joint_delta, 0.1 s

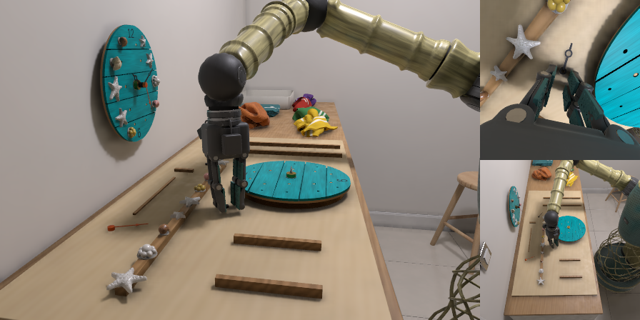R joints 116 22 60 95 -62 -66 -45, 756 19 38, -3 10 -99, -96 -28 0, 24. Torso joints 472. Base. Camera 775 708 317, -6 -96 -28, -100 6 -1

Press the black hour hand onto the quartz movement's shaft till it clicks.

R497498497500497505498500 B500500500
